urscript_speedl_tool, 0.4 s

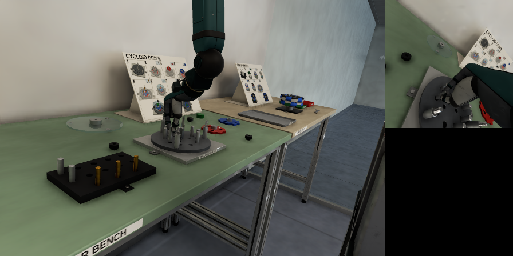R -38 224 778, -2 100 3, -58 -4 81, 1, tips 15 35 124, 17 57 125, 7 45 63. Base. Camera 297, 3 27 96, 99 -12 0

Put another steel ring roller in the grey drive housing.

speedl(in_tool([-0.002, 0.000, 0.022, 0.00, 0.00, 0.00]), a=5)
rq_move(254)
set_thumb([0.000, 0.000, 0.000])
set_index([0.000, 0.000, 0.000])
set_middle([0.000, 0.000, 0.000])
set_base([0.000, 0.000, 0.000])
